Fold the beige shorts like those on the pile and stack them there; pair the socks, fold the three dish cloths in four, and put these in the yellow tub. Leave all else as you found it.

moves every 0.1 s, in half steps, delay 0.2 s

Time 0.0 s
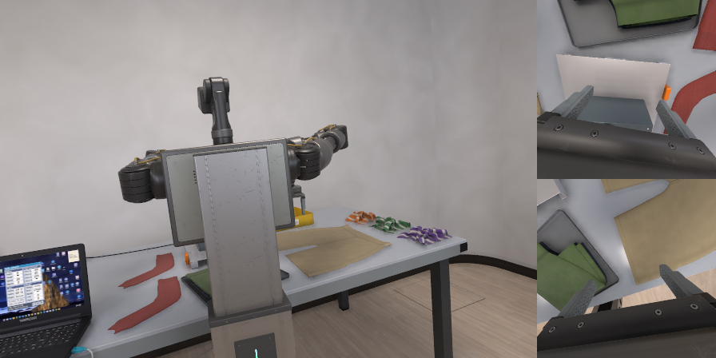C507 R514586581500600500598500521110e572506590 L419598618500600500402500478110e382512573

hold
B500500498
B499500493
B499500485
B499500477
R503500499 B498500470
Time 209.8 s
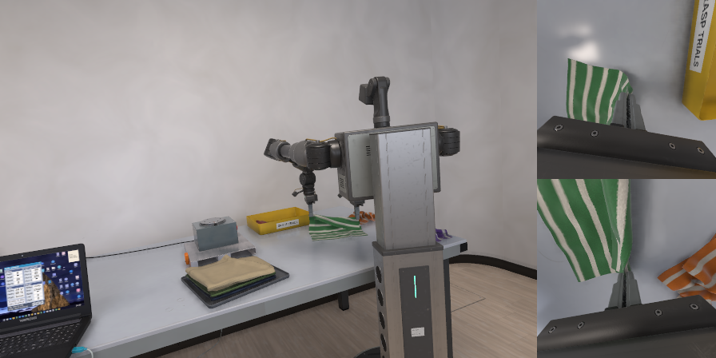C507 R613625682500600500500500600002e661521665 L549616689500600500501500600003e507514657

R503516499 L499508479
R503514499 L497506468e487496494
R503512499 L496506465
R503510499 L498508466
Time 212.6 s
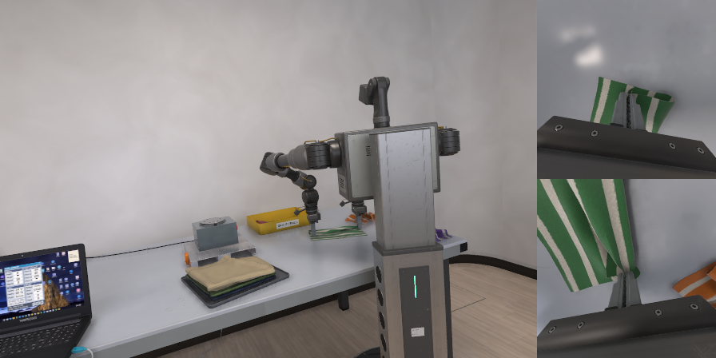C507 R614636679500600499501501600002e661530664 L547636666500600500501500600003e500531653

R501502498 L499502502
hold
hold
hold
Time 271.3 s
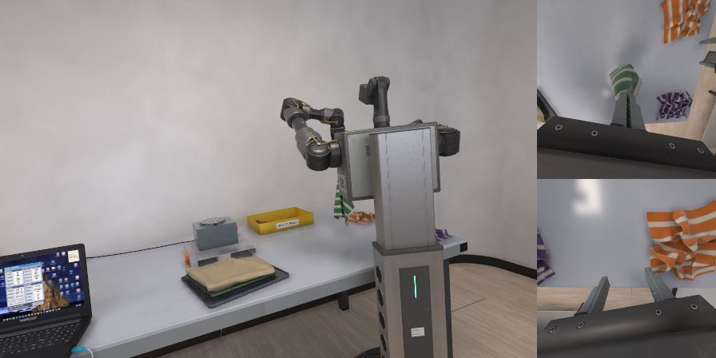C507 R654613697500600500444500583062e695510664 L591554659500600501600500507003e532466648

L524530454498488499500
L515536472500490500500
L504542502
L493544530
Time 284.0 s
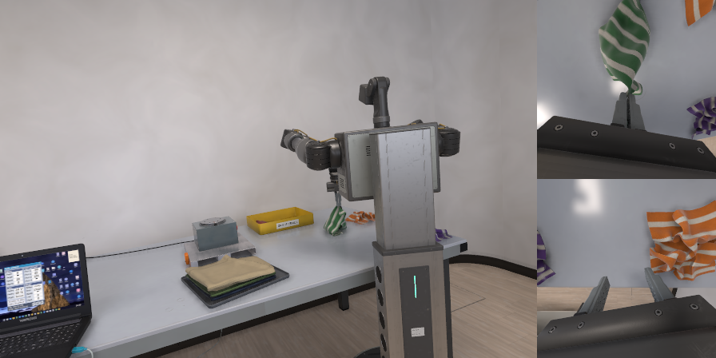C507 R654613697500600500444500583062e695510664 L584596663500600500598500478002e529503664

L489436515500538500500
L490436513500536500500e488448479
L491436514500536500500e489446477
L492436512500536500500
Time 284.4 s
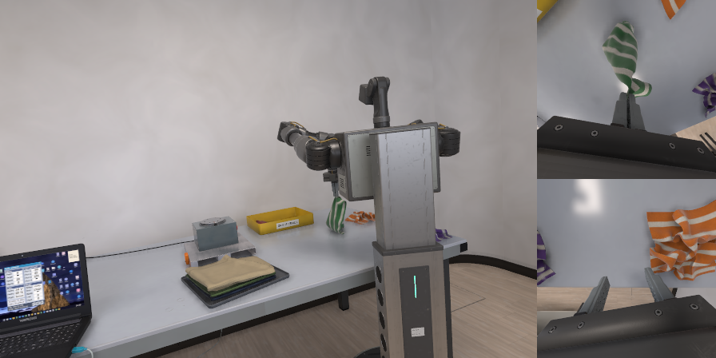C507 R654613697500600500444500583062e695510664 L582583666500600500588500453002e526493660

L493436510500538500500
L491436509500538500500e496440470
L489438510500536500500e498436466
L490436508500536500500e496442465
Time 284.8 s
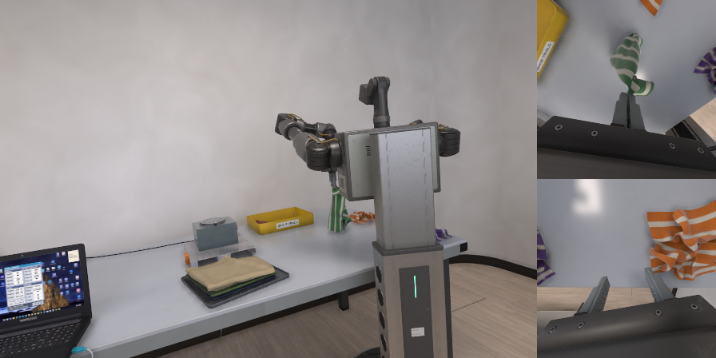C507 R654613697500600500444500583062e695510664 L580570669501600500574500432002e523483655

L490438507500536500500
L490438508500536500500
L490438508500536500500
L490438508500538500500
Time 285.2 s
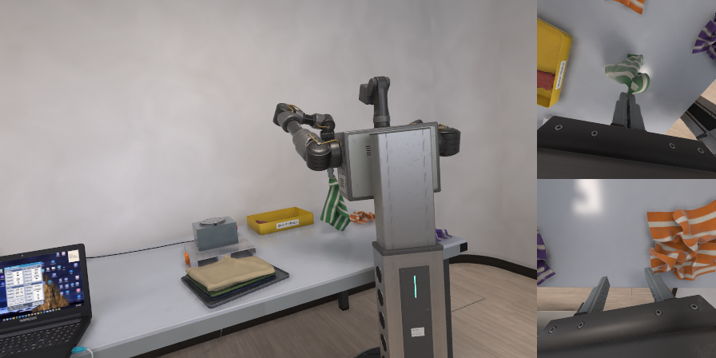C507 R654613697500600500444500583062e695510664 L578558670500600500554500416002e522472649

L490438507500538500500
L491440505500536500500e510448460
L491440505500536500500e512444455
L489438504502538501500
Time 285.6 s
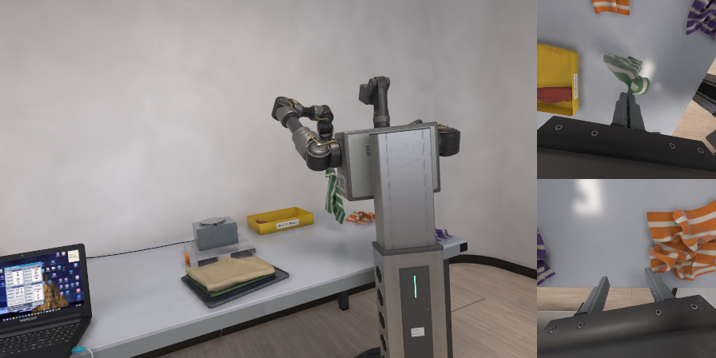C507 R654613697500600500444500583062e695510664 L576545672501600500531500405002e521465643

L489440504500536500500
L490452502500530500500
L493468501499520502500
L497484501
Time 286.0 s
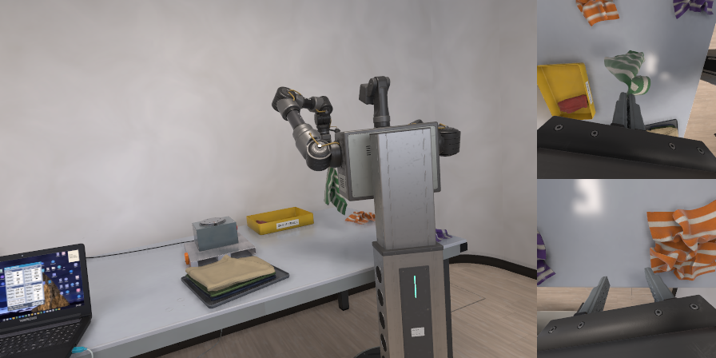C507 R654613697500600500444500583062e695510664 L574533673501600500506500400002e523455635

L500494500500504500500
hold
L500500500
hold
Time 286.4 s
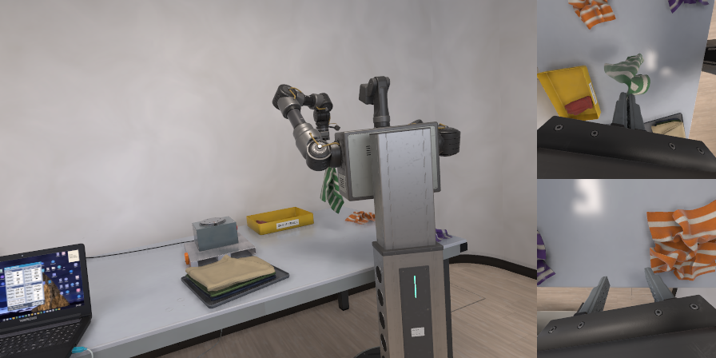C507 R654613697500600500444500583062e695510664 L573530673500600500499500400002e524453632

hold
hold
hold
hold
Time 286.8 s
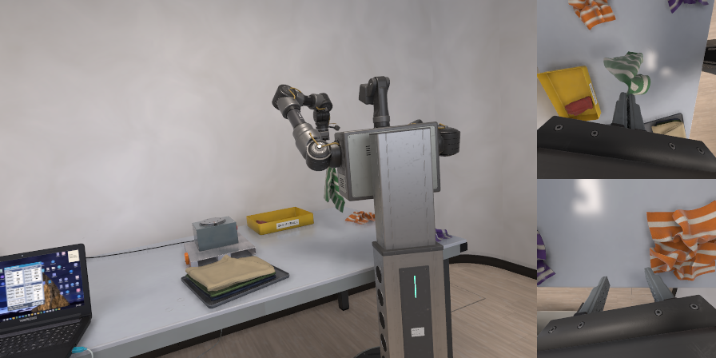C507 R654613697500600500444500583062e695510664 L573530673500600500499500400002e524453632

hold
hold
hold
hold
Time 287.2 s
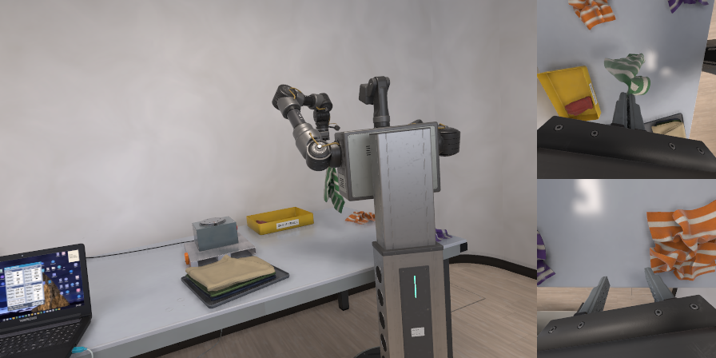C507 R654613697500600500444500583062e695510664 L573530673500600500499500400002e524453633

hold
hold
hold
hold
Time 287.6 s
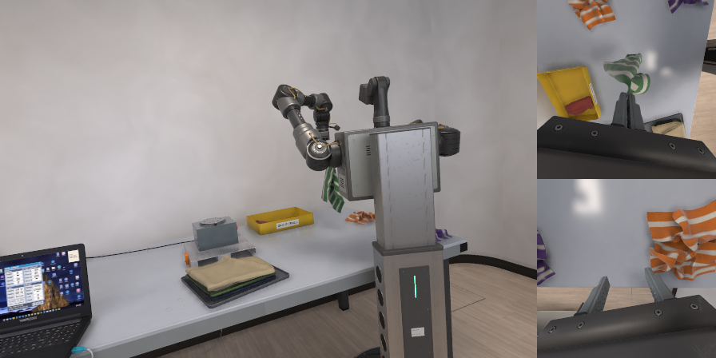C507 R654613697500600500444500583062e695510664 L573530673500600500499500400002e524453633

hold
hold
hold
hold
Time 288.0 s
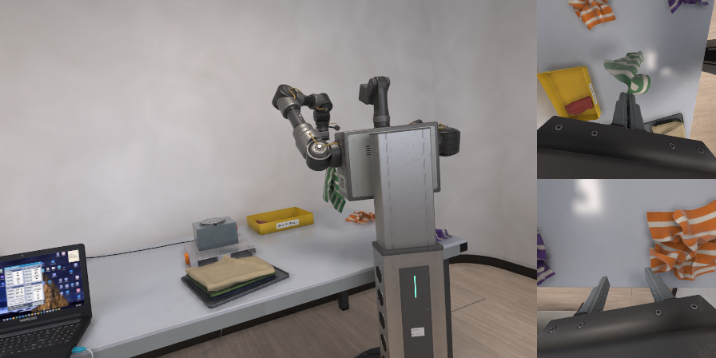C507 R654613697500600500444500583062e695510664 L573530673500600500499500400002e524453633

hold
hold
hold
hold
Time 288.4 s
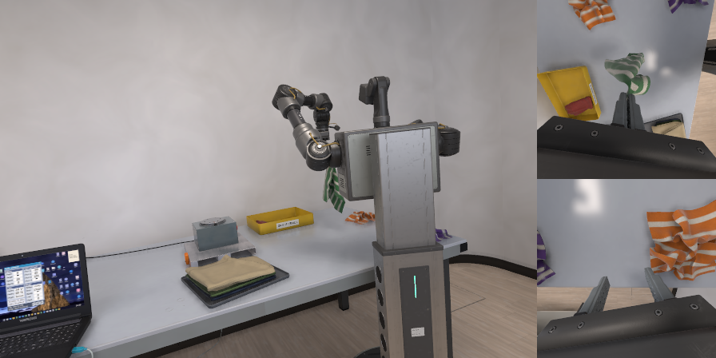C507 R654613697500600500444500583062e695510664 L573530673500600500499500400002e524453633

hold
hold
hold
hold
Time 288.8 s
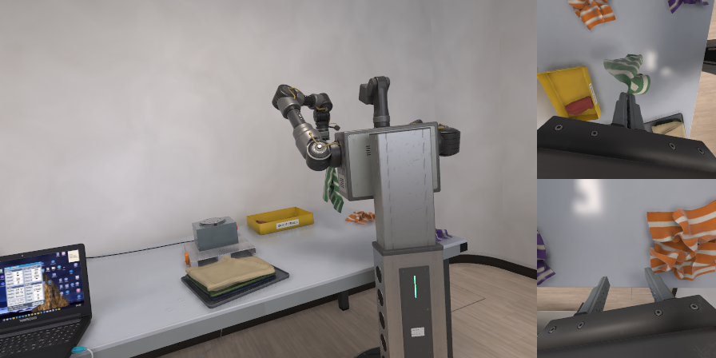C507 R654613697500600500444500583062e695510664 L573530673500600500499500400002e524453633

hold
hold
hold
hold
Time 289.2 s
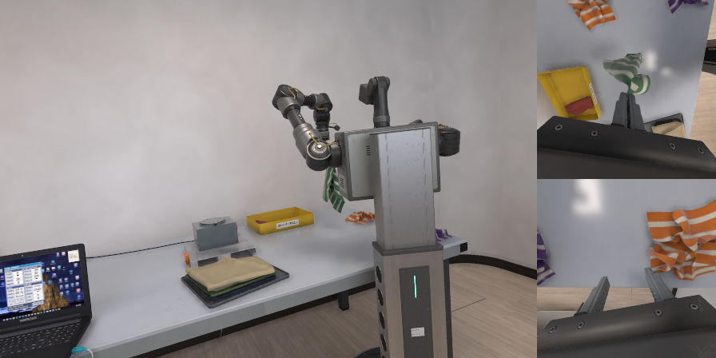C507 R654613697500600500444500583062e695510664 L573530673500600500499500400002e524453633

hold
hold
hold
hold
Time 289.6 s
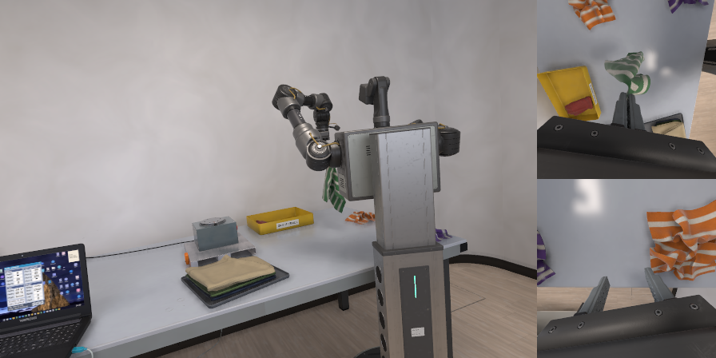C507 R654613697500600500444500583062e695510664 L573530673500600500499500400002e524453633

hold
hold
R499494493497502505474 L503500499500492500500
R498486486497506512500 L504500500500484500500
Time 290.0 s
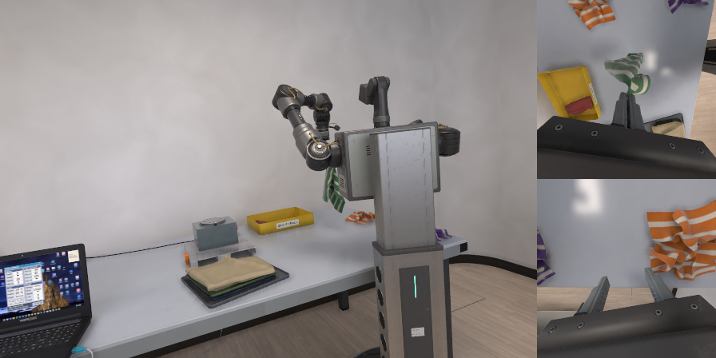C507 R654613697500600500444500583062e695510664 L573530673500600500499500400002e524453633

R496476480498510519500 L509500500500476500500
R496470476497514525500 L512500499500470500500
R493468472496516527500 L512500497500466500500
R488470473494514526500 L512500499500466500500e512494497
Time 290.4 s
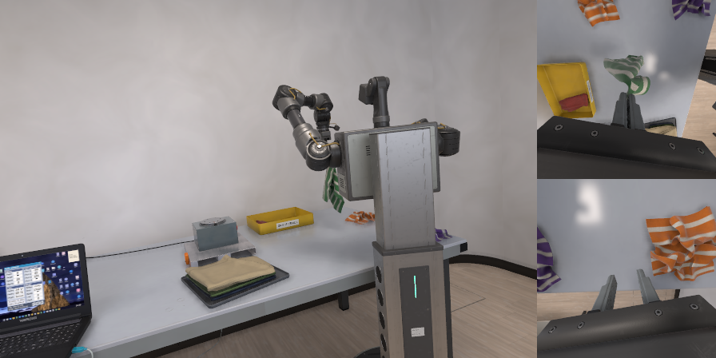C507 R653609694491600499448496585036e701510663 L574530673501600500511500401002e524453633

R484470473494514526500 L512500499500466500500e518486491
R483472475494514526500 L511500501500466500500e516490494
R483474475496514527500 L512500499500466500500
R480476476495514529500 L512500499500466500500
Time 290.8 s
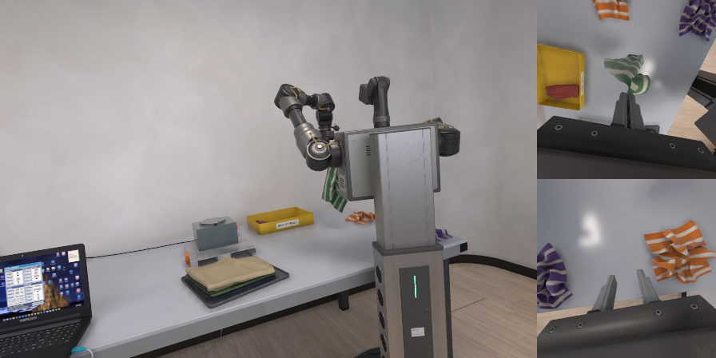C507 R650602688471596498460490591036e718510658 L577530673500600500538500407002e527452633

R480480477494514528500 L512498499500466500500
R480482477494514526500 L511500501500466500500
R477484478496514527500 L511500501500466500500
R475486477495514529500 L512500499500464500500
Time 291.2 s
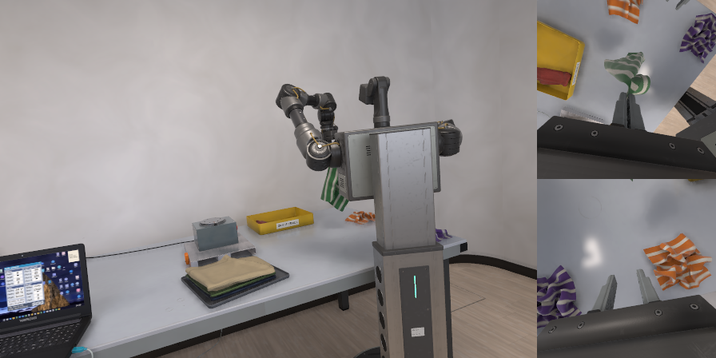C507 R647599684455589498470487594036e726514654 L579530673500600500556500417002e528452634

R474488479493512530500 L512498499500464500500
R473488478490508531500 L512500499500466500500e512494497
R468490479490506531500 L511500501500466500500e515488492
R464490477490506531500 L510500498502466501500e514490493
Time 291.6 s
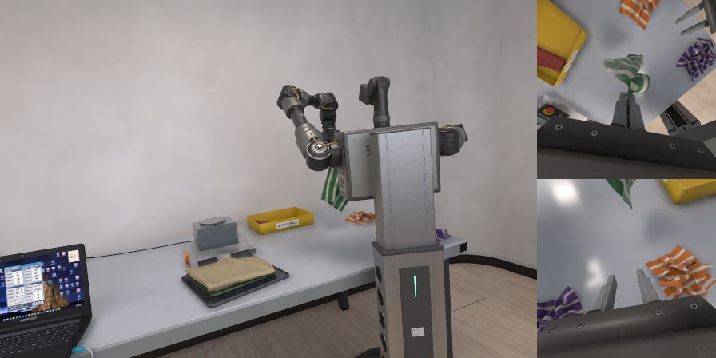C507 R642596680439579500481486597036e734520649 L582530673500600500575500433002e530453635

R462490478492508532500 L510500498500466500500
R459490479492508532500e517542482 L512500499500466500500
R455490477492508532500 L511500501500464500500
R453490478490506531500 L511500501500466500500
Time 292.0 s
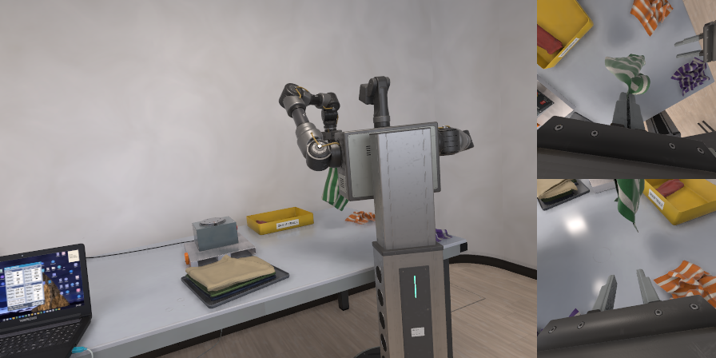C507 R635594675423564498489489599036e739528645 L584530673500600500588500453002e532452634

R453490478490506531500 L511500501500466500500
R450490479491506533500 L512498499500466500500
R448490478492508532500 L512500499500466500500e512494499
R448492480490508531500 L512500499500466500500e512488492
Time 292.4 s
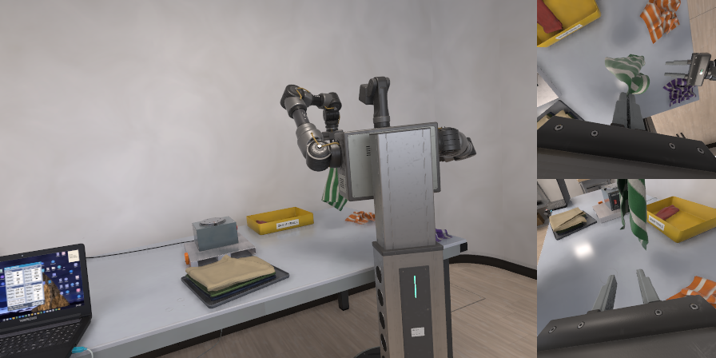C507 R624592671410544498496495600036e740541642 L586530673500600500598500478002e534453636

R457492484493506525500 L509500500500472500500e511492494
R470496488494504517500 L504498500500480500500
R485496495498502510500
L500500500
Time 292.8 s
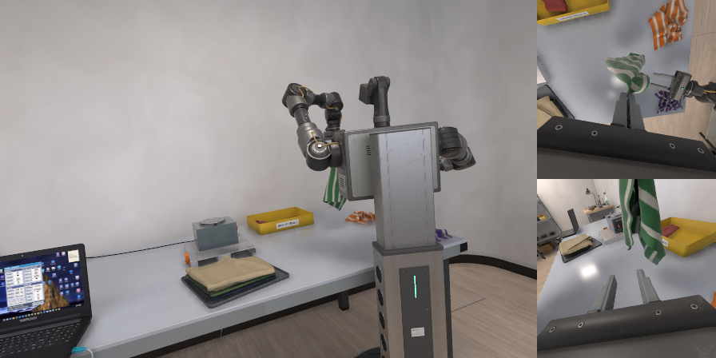C507 R616590667404528500500500600036e738549641 L588530673500600500600500497002e536452636

L501500498
hold
hold
L500500500
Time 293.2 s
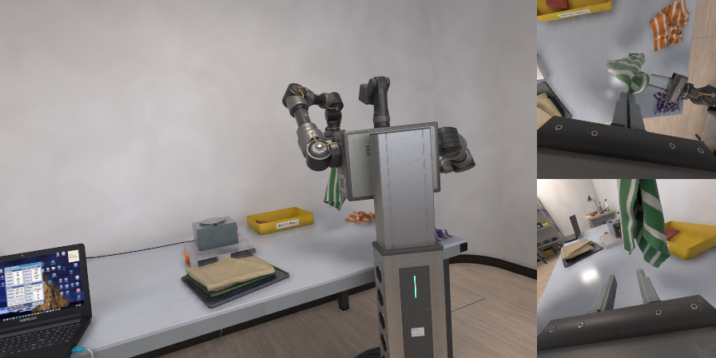C507 R615590667403526501501500600036e737552641 L588530673500600500600500499002e536452636

hold
hold
hold
hold
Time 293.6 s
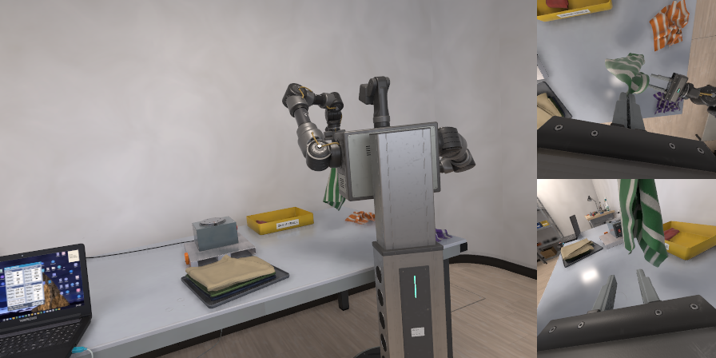C507 R615590667403526501501500600036e737552641 L588530673500600500600500499002e536452636

hold
hold
hold
R498500499
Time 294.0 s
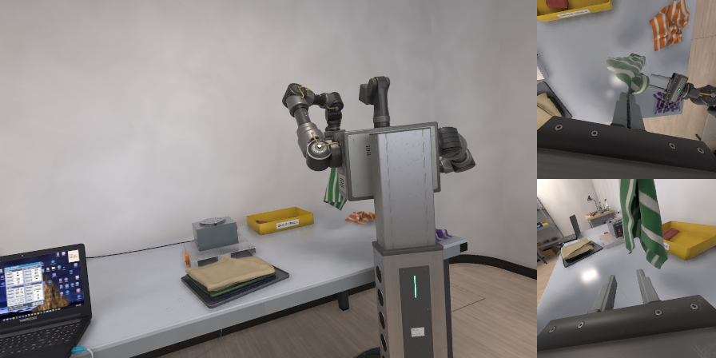C507 R615590667403526501501500600036e737552641 L588530673500600500600500499002e536452636

hold
hold
R498498499
hold
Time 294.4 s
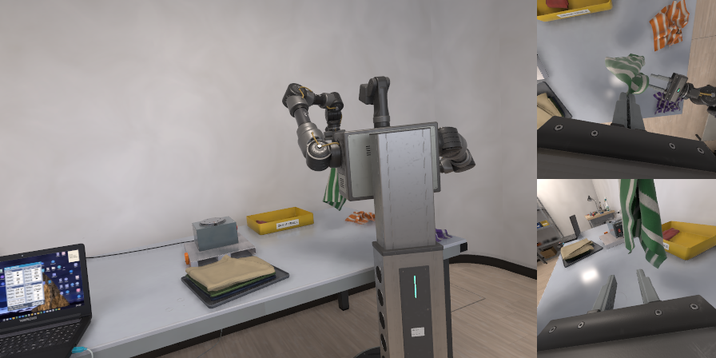C507 R615590667403526501501500600036e737552641 L588530673500600500600500499002e536452636

hold
hold
hold
hold
hold
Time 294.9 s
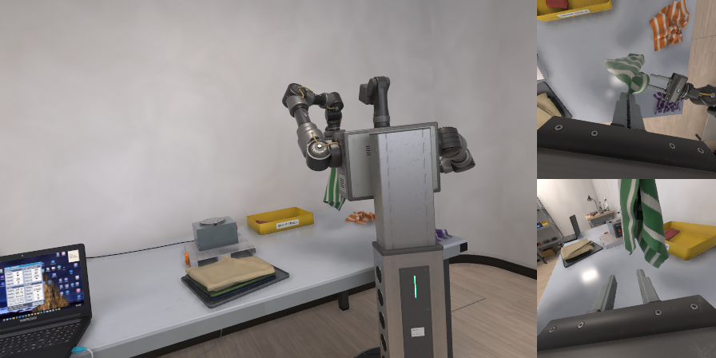C507 R614590667403526501501500600036e737552641 L588530673500600500600500499002e536452636

hold
hold
hold
hold
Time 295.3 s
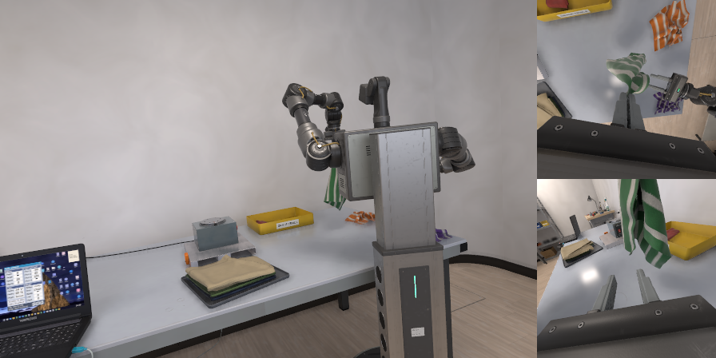C507 R614590667403526501501500600036e737552641 L588530673500600500600500499002e536452636

hold
hold
hold
hold
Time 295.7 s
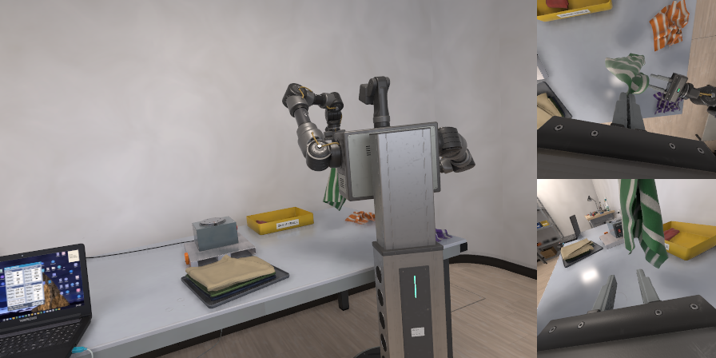C507 R614590667403526501501500600036e737552641 L588530673500600500600500499002e536452636

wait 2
R491498505500498500504
R481494509500494500500
R468490516500490500500
R461490522501488498500
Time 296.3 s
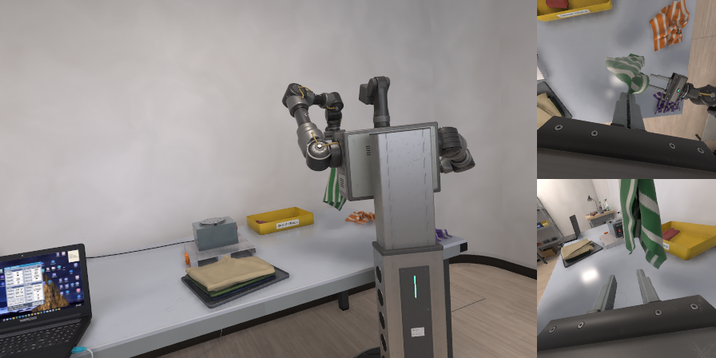C507 R614590667403526500500501600038e736552641 L588530673500600500600500499002e536452636

R457488522501488498500
R458488520502488501500e452484537
R466490515500490500500e461488528
R477492511500492500500e471492520
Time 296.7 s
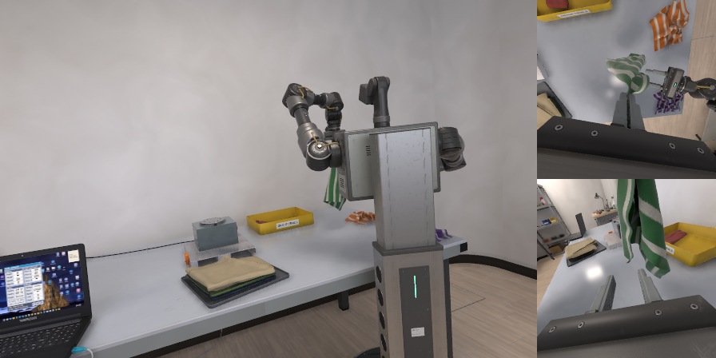C507 R607588671404526493493500600040e729550648 L588530673500600500600500499002e536452636

R489496506
hold
R500500500
hold
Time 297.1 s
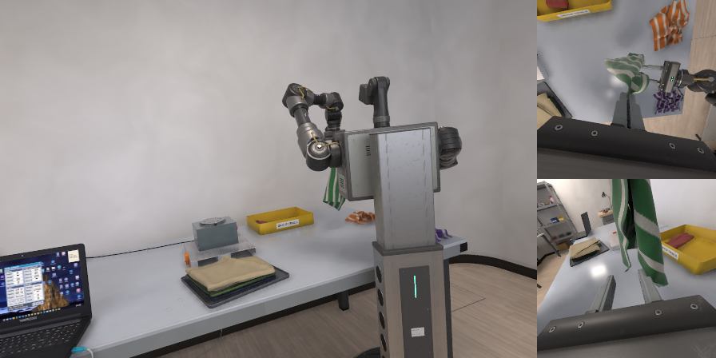C507 R602586673404526487487500599040e722549652 L588530673500600500600500499002e536452636

hold
R489500499500498500500
R477502498
R464504497500496500500
R456506495500496500500
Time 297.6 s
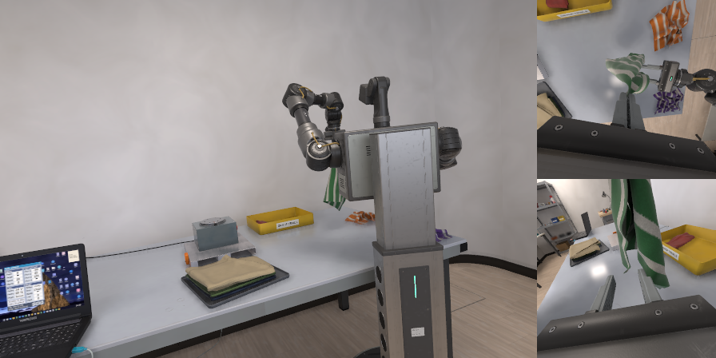C507 R600586673404526487486500599040e722549652 L588530673500600500600500499002e536452636

R452504493500496500500
R452504493500496500500
R454504494500494500500
R454504494
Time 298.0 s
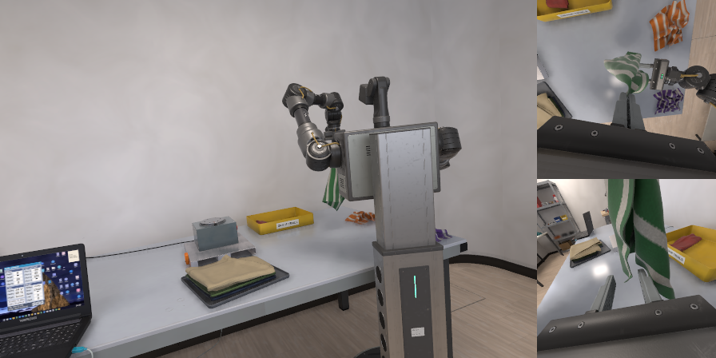C507 R590588672405526484483500599040e712551656 L588530673500600500600500499002e536452636

R462502496500496500500
R472502498
R487500499
hold
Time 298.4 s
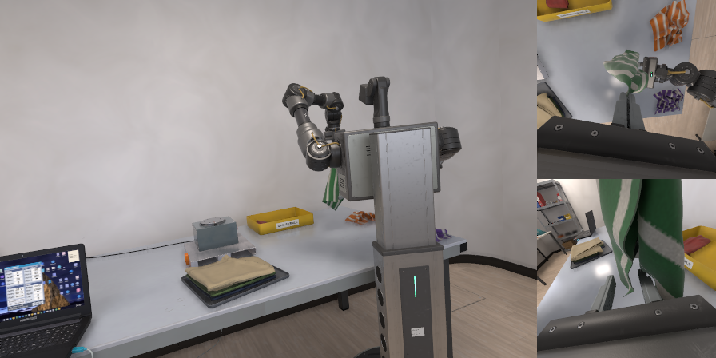C507 R583588671405526481480500598040e706552658 L588530673500600500600500499002e536452636

hold
hold
hold
R500500500502500501460
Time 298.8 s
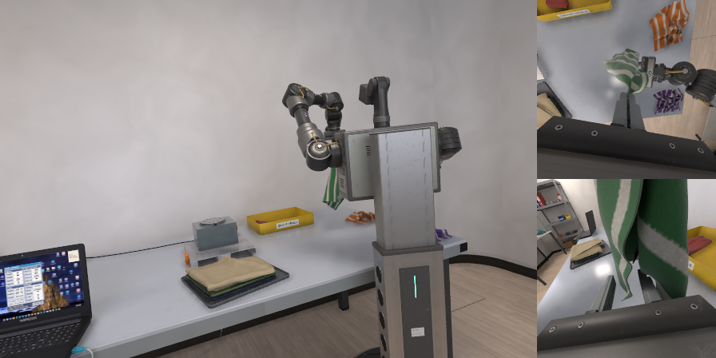C507 R582588671405526481480500598040e705552658 L588530673500600500600500499002e536452636

hold
R500500500500500500500
hold
hold
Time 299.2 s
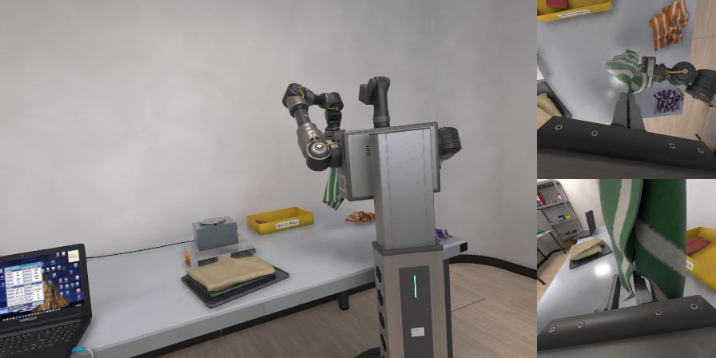C507 R582588671405526481480499598016e705552658 L588530673500600500600500499002e536452636

hold
hold
hold
hold
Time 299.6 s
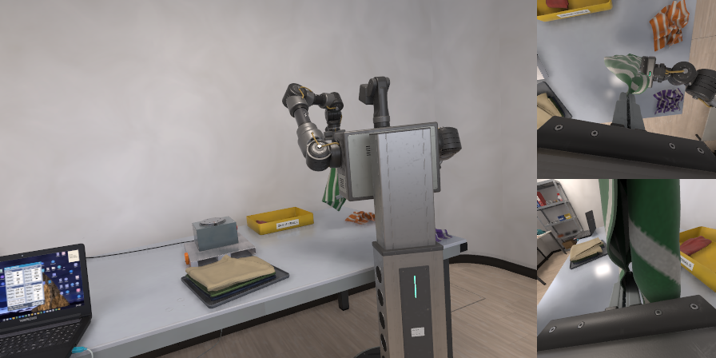C507 R582588671405526481480500598002e705552658 L588530673500600500600500499002e536452636

hold
hold
hold
hold
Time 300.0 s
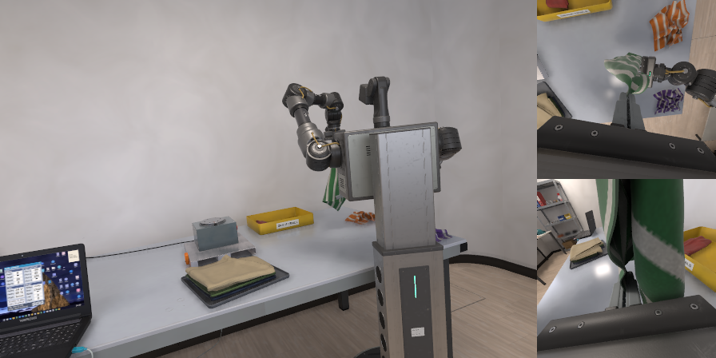C507 R582588671405526481480500598002e705552658 L588530673500600500600500499002e536452636

hold
hold
hold
hold
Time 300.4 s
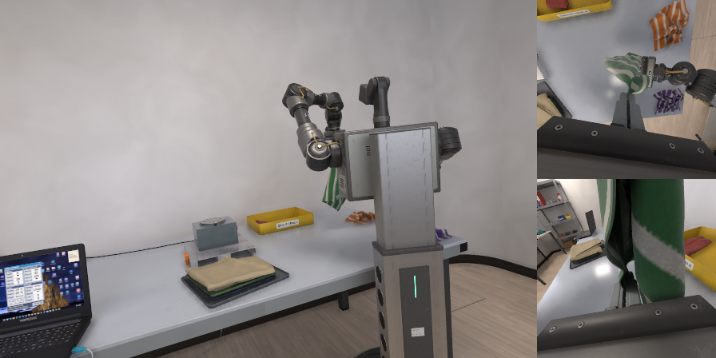C507 R582588671405526481480500598002e705552658 L588530673500600500600500499002e536452636

hold
hold
hold
hold
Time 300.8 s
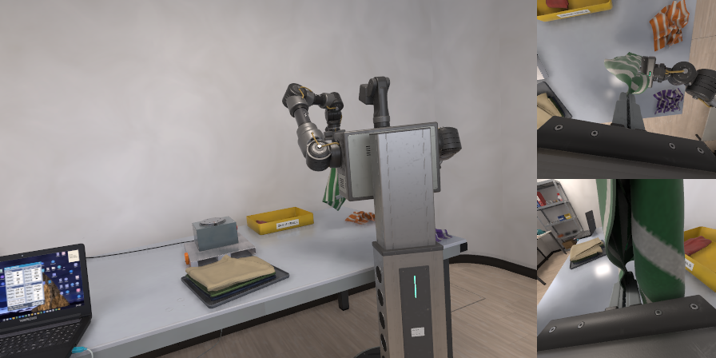C507 R582588671405526481480500598002e705552658 L588530673500600500600500499002e536452636

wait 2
R511498501501500494500e507480503 L496500500500506500500
R523494502501502487500e517464506 L488500501500514500500
R536490503504504482500 L479500501500524500500
R542490504504506478500 L474502503500530500500
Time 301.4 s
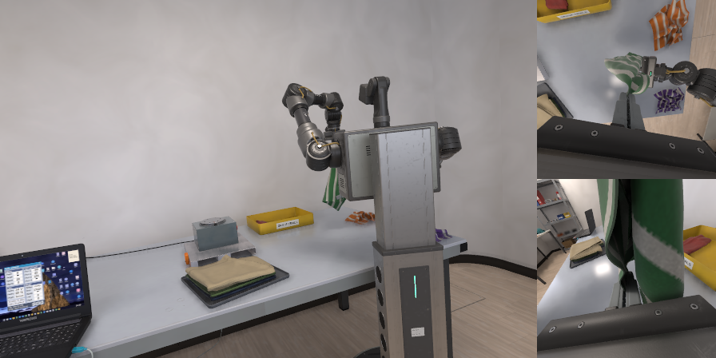C507 R583588672406528481480500598002e705551658 L588530673500600500600500496002e536452636

R546484506504506473500 L473502505500534500500
R543484507504504473500 L473504505500534500500
R540484508504504473500 L471506506500532500500
R538484509504504473500 L471508506502532501500
